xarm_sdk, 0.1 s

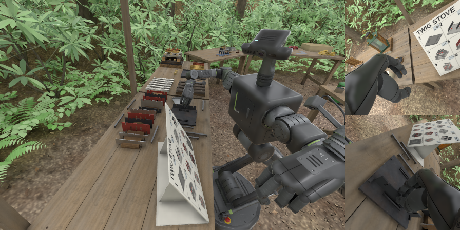R 285 -352 59, 23 1 -97, 21 98 6, 0, tips 16 39 124, 22 51 126, 4 50 125, -13 49 121, -28 49 109. L 321 455 324, 0 0 -100, -100 0 0, 30, tips 15 -24 124, 24 -70 125, 6 -70 125, -10 -40 66, -22 -39 60. Base. Camera 577 595 644, -17 -81 -56, -98 18 4
right.set_servo_cartesian([284.7, -351.9, 58.7, 176.6, 12.7, 167.1])
right.set_gripper_position(0)
right.move_thumb(16.0, 38.7, 123.8)
right.move_index(22.0, 50.7, 125.8)
right.move_middle(4.0, 49.9, 125.1)
right.move_ring(-12.7, 48.7, 121.3)
right.move_little(-27.9, 49.3, 109.3)
left.set_servo_cartesian([320.6, 455.4, 323.6, 179.9, -0.2, -90.0])
left.set_gripper_position(269)
left.move_thumb(15.2, -24.2, 124.0)
left.move_index(23.7, -69.6, 125.2)
left.move_middle(6.0, -69.5, 125.2)
left.move_ring(-9.7, -40.1, 66.1)
left.move_little(-21.5, -39.2, 59.9)
base.move(0.0, 0.0, 0.0)

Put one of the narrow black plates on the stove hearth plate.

right.set_servo_cartesian([284.8, -351.0, 54.5, 175.7, 13.4, 166.0])
right.move_thumb(19.7, 72.9, 105.8)
right.move_index(18.0, 27.7, 113.8)
right.move_middle(4.7, 41.7, 120.7)
right.move_ring(-11.7, 44.4, 119.5)
right.move_little(-27.8, 49.3, 109.3)
left.set_servo_cartesian([320.4, 455.5, 323.6, 179.9, -0.2, -90.0])
left.set_gripper_position(270)
left.move_thumb(14.8, -23.9, 124.1)
left.move_index(24.1, -69.7, 125.3)
left.move_middle(6.6, -69.1, 125.0)
left.move_ring(-9.2, -40.1, 66.0)
left.move_little(-21.0, -39.2, 60.4)
base.move(-0.1, 0.0, 0.0)
